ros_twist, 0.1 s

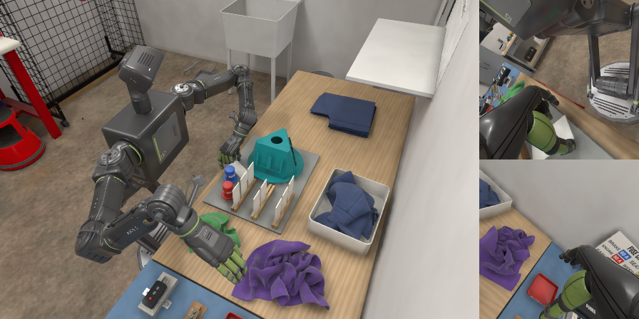R 530 -407 297, 0 0 -100, 100 0 0, 96, tips 15 -12 123, 21 106 124, 4 106 125, -13 107 122, -28 104 102. L 286 148 29, 13 -8 -99, 54 84 0, 48, tips 17 -5 125, 16 -92 126, 7 -44 74, -10 -40 66, -21 -39 60. Base. Camera 749 -729 1020, -31 64 -70, 92 40 -4

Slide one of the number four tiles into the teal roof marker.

right_twist: {linear: {x: 0.000, y: 0.000, z: 0.000}, angular: {x: 0.00, y: 0.00, z: 0.00}}
right_gripper: {position: 0.096}
right_thumb: {thumb_x: 0.000, thumb_y: 0.000, thumb_z: 0.000}
right_index: {index_x: 0.000, index_y: 0.000, index_z: 0.000}
right_middle: {middle_x: 0.000, middle_y: 0.000, middle_z: 0.000}
right_ring: {ring_x: 0.000, ring_y: 0.000, ring_z: 0.000}
right_little: {little_x: 0.000, little_y: 0.000, little_z: 0.000}
left_twist: {linear: {x: 0.025, y: 0.013, z: -0.004}, angular: {x: 0.00, y: 0.00, z: 0.00}}
left_gripper: {position: 0.041}
left_thumb: {thumb_x: -0.007, thumb_y: -0.019, thumb_z: -0.038}
left_index: {index_x: 0.000, index_y: -0.021, index_z: 0.038}
left_middle: {middle_x: 0.000, middle_y: 0.000, middle_z: 0.000}
left_ring: {ring_x: 0.000, ring_y: 0.000, ring_z: 0.000}
left_little: {little_x: 0.000, little_y: 0.000, little_z: 0.000}
cmd_vel: {linear: {x: 0.000, y: 0.000}, angular: {z: 0.00}}
